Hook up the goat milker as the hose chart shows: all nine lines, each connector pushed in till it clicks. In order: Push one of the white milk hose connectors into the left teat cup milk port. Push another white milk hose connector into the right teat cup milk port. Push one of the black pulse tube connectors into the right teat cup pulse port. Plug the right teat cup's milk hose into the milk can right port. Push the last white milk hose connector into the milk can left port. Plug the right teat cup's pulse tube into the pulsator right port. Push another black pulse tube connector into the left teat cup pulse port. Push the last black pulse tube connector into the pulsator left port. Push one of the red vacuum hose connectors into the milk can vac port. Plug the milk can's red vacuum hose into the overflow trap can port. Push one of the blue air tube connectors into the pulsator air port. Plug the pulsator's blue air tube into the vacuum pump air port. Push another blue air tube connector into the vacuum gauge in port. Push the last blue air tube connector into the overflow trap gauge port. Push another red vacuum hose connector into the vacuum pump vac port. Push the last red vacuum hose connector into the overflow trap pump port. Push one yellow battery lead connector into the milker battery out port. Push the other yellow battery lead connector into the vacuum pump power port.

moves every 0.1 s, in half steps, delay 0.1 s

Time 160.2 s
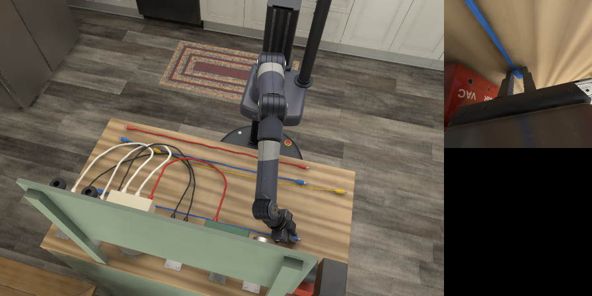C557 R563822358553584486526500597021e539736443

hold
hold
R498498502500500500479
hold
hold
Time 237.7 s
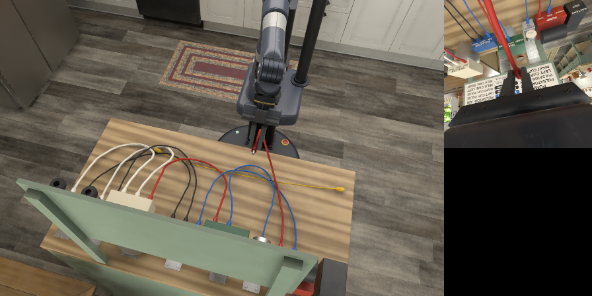C557 R517729398482572433597500474015e538678521

B500479500
hold
hold
hold
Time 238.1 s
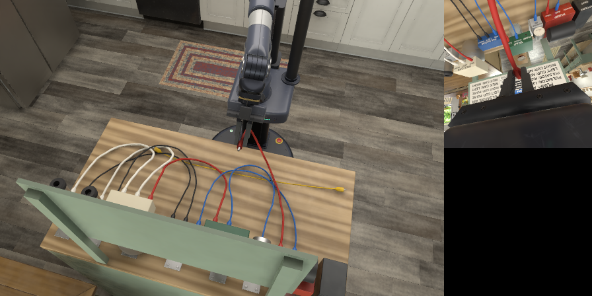C557 R512729399482572433597500474015e533678523

hold
R498498502
hold
hold
hold
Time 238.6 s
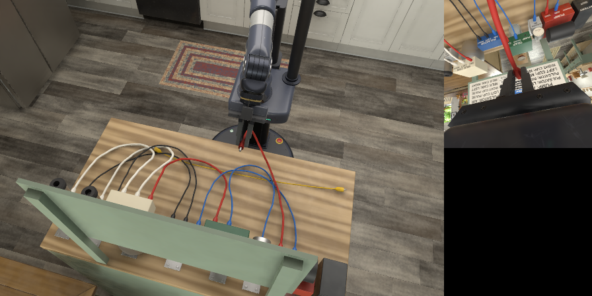C557 R512729399482572433597500474015e533678523

hold
R500520492506500498500
R504544482510500498500
R507570468516500496500
R509586462520500494500
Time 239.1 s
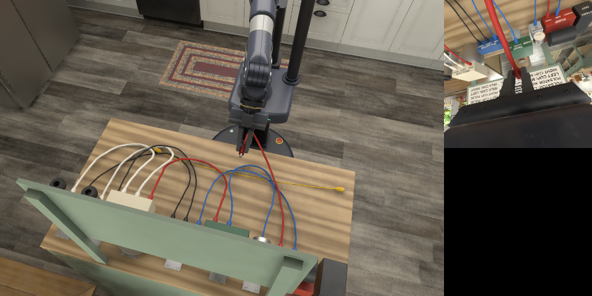C557 R513738395484578439597500474015e532679515

R509594458518500496500
R509596458512500496500
R509594460506500498500
R507590460
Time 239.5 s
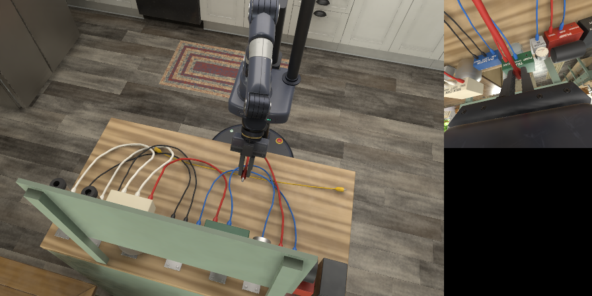C557 R516760386486584447597500474015e531684497

R507590454
R505584448
R499560444
R491536444
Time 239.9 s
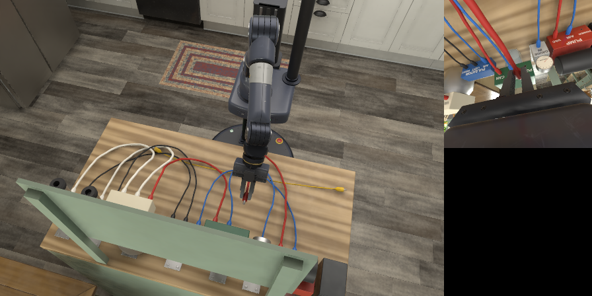C557 R517778374486584448597500474015e530692482

R489516454
R491502472
R496496488
hold
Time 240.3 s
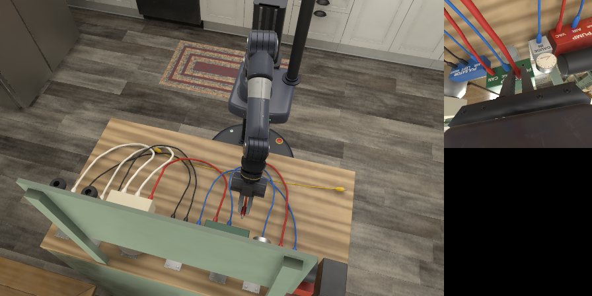C557 R515780366486584447597500474015e529697475

R498498502
hold
hold
hold
hold
R500498502
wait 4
R500498504
R500496504
R500496504
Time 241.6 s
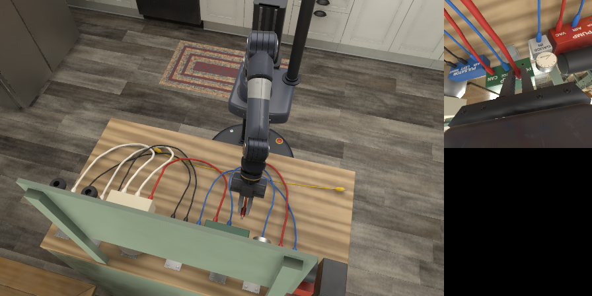C557 R515780366486584447597500474015e529697476

hold
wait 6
R502514502502500500500
R504530500504500498500
R506540496504500498500
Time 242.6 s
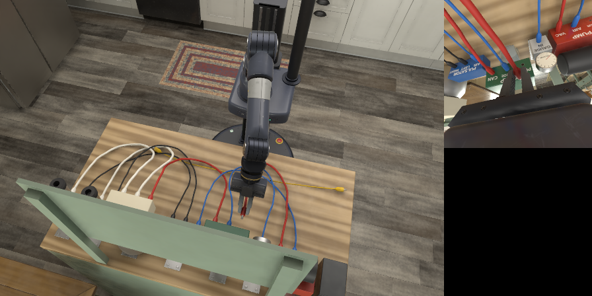C557 R515782366486584448597500474015e529698474

R506544494504500498500
R506540492504500498500
R504530490
R500518488502500500500
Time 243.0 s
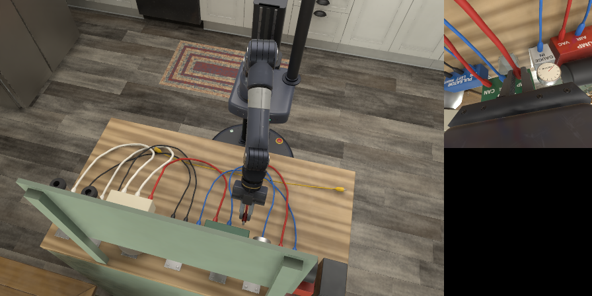C557 R517791364487586451597500474015e529703469

R496510488
R496500486
R496498488
R496496486
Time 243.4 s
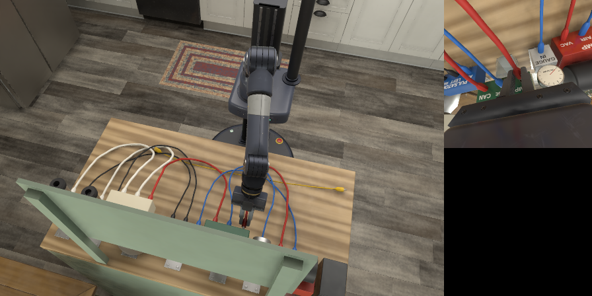C557 R516794361487587452597500474015e529706466

R494496486
R494498486
R496498484
R494498480496500500500
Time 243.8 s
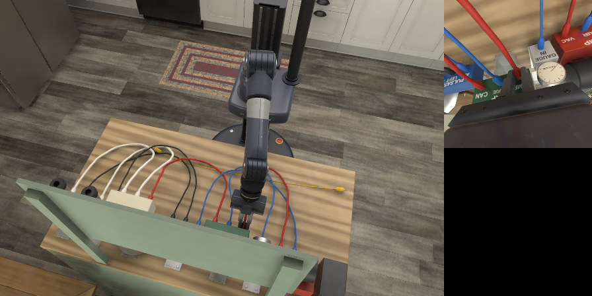C557 R515793358487587452597500474015e528708463

R494498480494500500500
R494498480498500500500
R496498484502500500500
R498498494
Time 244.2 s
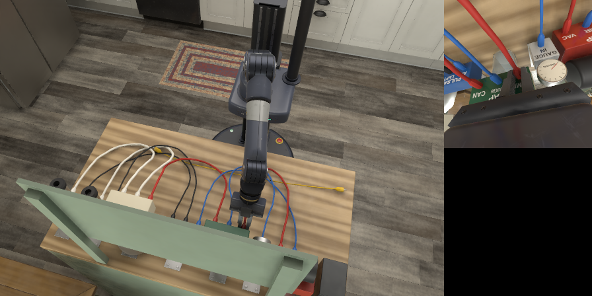C557 R515793356487588453597500474015e528710462

R500498500494500500500
hold
hold
R500498502500500500500
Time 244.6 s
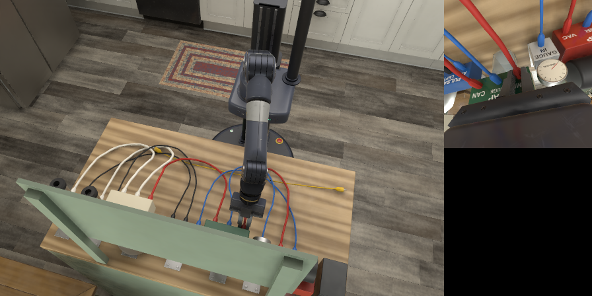C557 R515794356487587452597500474015e528709463

hold
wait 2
R500498502500500500510
R500498502500500500509
hold
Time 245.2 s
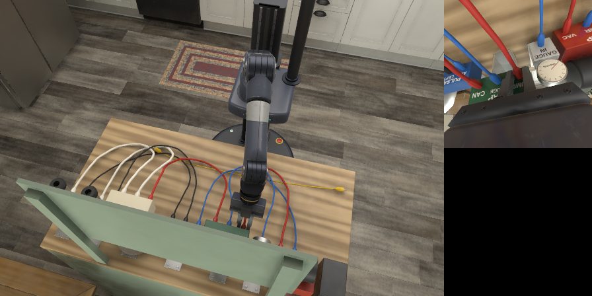C557 R515794356487587452597500474024e528709463

R498498502
R498496504
R502484516498500500500
R511466534
R535458555500494500500
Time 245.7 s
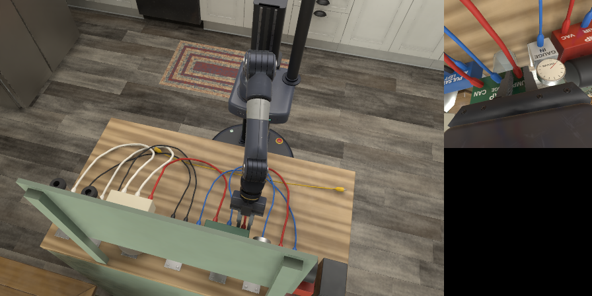C557 R516790359487586451597500474024e529705466

R560458569500484500500
R576476568500470500500
R581498558500460498500
R587514548500454498500
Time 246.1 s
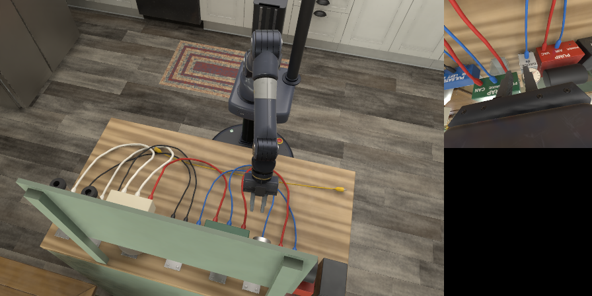C557 R531785373497586449600500494024e533695478

R589520544498450498500
R591524542498450498500
R589526540500452498500
R587526538500452498500
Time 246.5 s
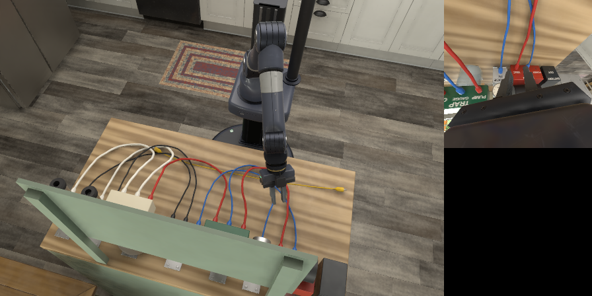C557 R551791382516586451595500531024e537693481

R589528538498452498500
R591528538498452496500
R589526538500452496500
R589528540500450498500
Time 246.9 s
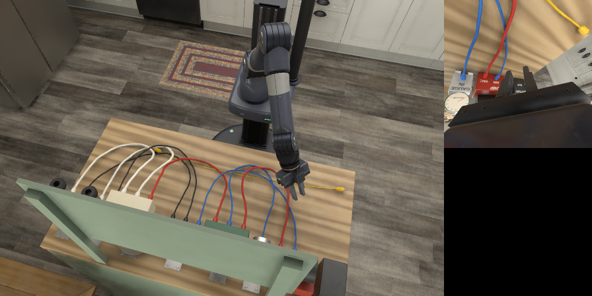C557 R571797390534585460578499562024e541694480

R587528538498450498500
R587528538498452498500
R589528538498452498500
R587526540498452498500
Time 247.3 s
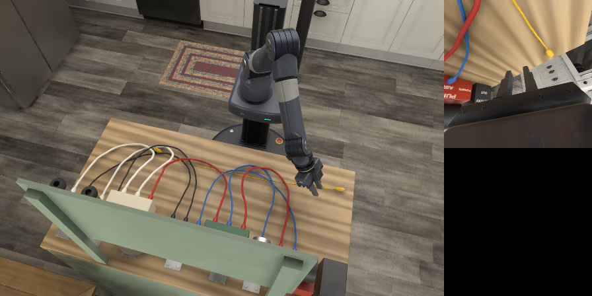C557 R591804398546585474550499587024e548698476

R585526540498452498500
R579524536498456498500
R569520530500464498500
R549514523500478498500
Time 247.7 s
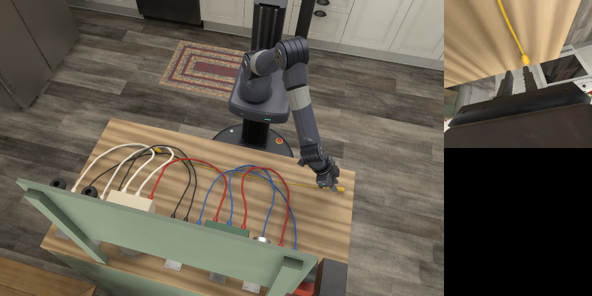C557 R608809406553584489520500598024e555703472

R532508515500488500500
R516502510
hold
R500500502500500498500
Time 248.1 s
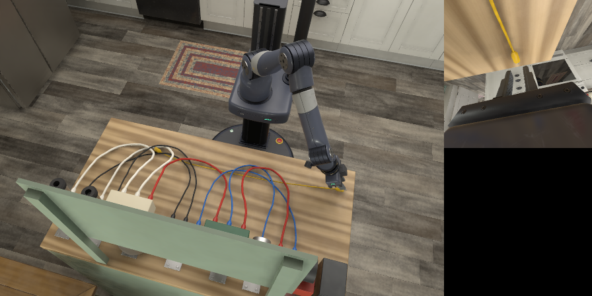C557 R613811408553584492514500599024e558704471

hold
R498498502
hold
hold
R502514502
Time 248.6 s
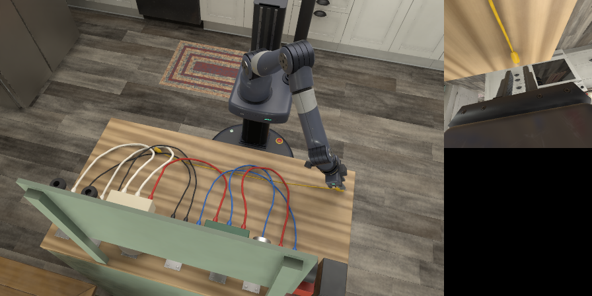C557 R613811408554584493514500599024e558704471

R504532504
R504540504500502500500
R500538502
R500530502
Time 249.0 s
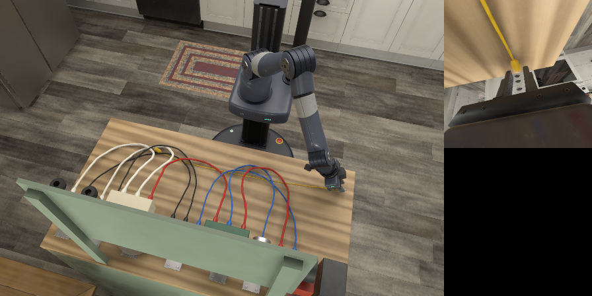C557 R614819408554584492515499599024e560709468

R498520502498500500500
R498508502
R498502502
hold
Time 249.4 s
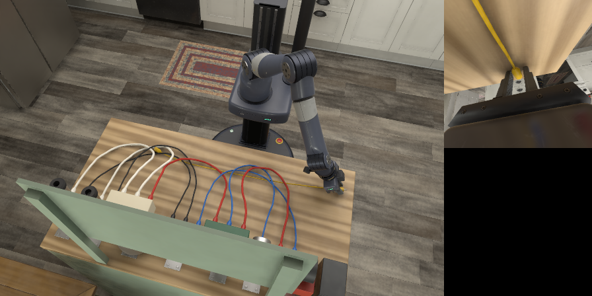C557 R614822408554584492515500599024e560710467

hold
hold
R500500502500500500476
hold
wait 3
